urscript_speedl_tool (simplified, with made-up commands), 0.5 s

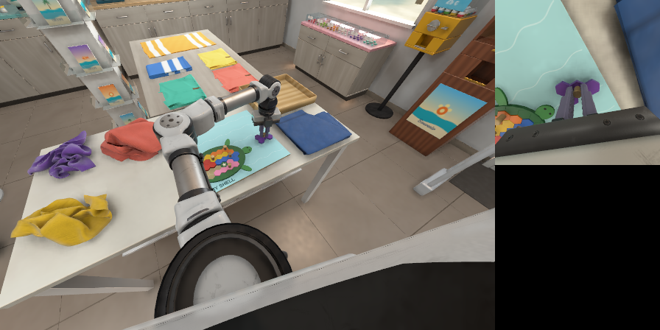R 77 531 569, 0 100 0, 98 0 21, 14. Camera 578, 0 81 59, 100 0 0

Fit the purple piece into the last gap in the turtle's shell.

speedl(in_tool([-0.063, -0.119, -0.075, 0.00, 0.01, -0.24]), a=5)
rq_move(255)
